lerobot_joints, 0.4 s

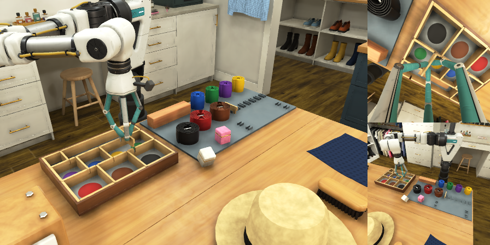R joints 93 90 -83 108 -86 98 -58, 381 -445 69, -4 2 -100, -23 -97 -1, 9, tips 0 -7 199, 11 6 199, -12 5 199. Torso joints 331. Base. Camera 937 -999 543, -47 73 -49, 84 54 -1
{"j1.pos": 92.6, "j2.pos": 90.3, "j3.pos": -83.4, "j4.pos": 108.3, "j5.pos": -86.4, "j6.pos": 97.8, "j7.pos": -58.5, "grip.pos": 5, "thumb_x.pos": 0.0, "thumb_y.pos": -6.9, "thumb_z.pos": 199.0, "index_x.pos": 11.2, "index_y.pos": 5.9, "index_z.pos": 199.0, "middle_x.pos": -12.1, "middle_y.pos": 4.9, "middle_z.pos": 199.3, "t1.pos": 330.8, "forward.pos": 0.0, "left.pos": 0.0, "turn_left.pos": 0.0}

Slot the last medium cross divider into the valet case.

{"j1.pos": 91.5, "j2.pos": 88.9, "j3.pos": -84.1, "j4.pos": 106.2, "j5.pos": -85.6, "j6.pos": 98.4, "j7.pos": -59.1, "grip.pos": 4, "thumb_x.pos": 0.0, "thumb_y.pos": 8.6, "thumb_z.pos": 193.0, "index_x.pos": 5.8, "index_y.pos": -7.6, "index_z.pos": 194.4, "middle_x.pos": -7.0, "middle_y.pos": -8.7, "middle_z.pos": 194.8, "t1.pos": 330.8, "forward.pos": 0.2, "left.pos": 0.1, "turn_left.pos": 0.0}
